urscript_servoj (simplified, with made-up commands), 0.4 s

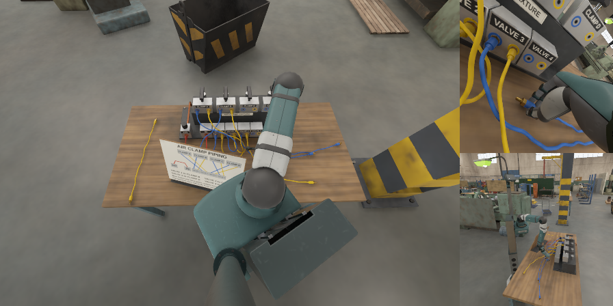R joints 48 77 117 -51 5, 345 -290 842, 4 3 -100, 62 -79 0, 9, tips 15 33 125, 22 57 126, 4 57 125. Torso joints 880. Base. Head -30 63. Camera -5 140 1811, 39 -23 -89, -51 -86 0
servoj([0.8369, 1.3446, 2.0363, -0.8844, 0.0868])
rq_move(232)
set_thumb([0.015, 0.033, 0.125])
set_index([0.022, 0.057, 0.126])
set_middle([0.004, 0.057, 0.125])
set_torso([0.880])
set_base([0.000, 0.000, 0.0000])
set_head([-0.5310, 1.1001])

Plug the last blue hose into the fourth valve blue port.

servoj([0.8594, 1.0602, 2.2192, -0.7450, 0.0223])
rq_move(255)
set_thumb([0.017, 0.059, 0.115])
set_index([0.019, 0.038, 0.118])
set_middle([0.005, 0.049, 0.121])
set_base([0.000, 0.000, 0.0002])
set_head([-0.5287, 1.1001])
